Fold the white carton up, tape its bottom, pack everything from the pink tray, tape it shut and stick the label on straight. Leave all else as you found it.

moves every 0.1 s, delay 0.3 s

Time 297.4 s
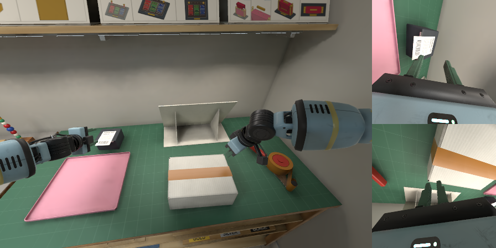C538 R548617344481594528416500445015e620541289 L388622375494553585496415553052e369559263

L499525509
R500500500 L499515512
L499505513
L500501511
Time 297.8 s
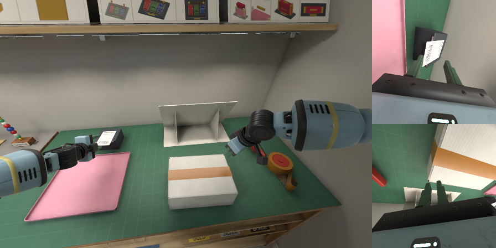C538 R548617344481594528416500445015e620541289 L388634376494551586497414551052e372569264

L499500507
L500500503
hold
hold
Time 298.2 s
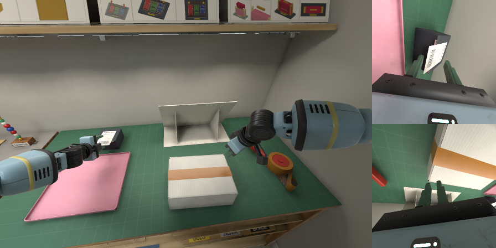C538 R548617344481594528416500445015e620541289 L387638381494550586497414550052e376572268

L500500500500500500460
L500500500500500500460
L500500500500500500460
L500500500500500500468
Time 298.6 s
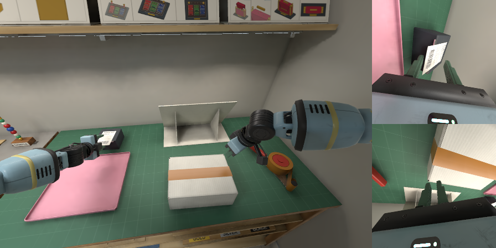C538 R548617344481594528416500445015e620541289 L388638382494550586497414550052e376572269

hold
hold
hold
hold
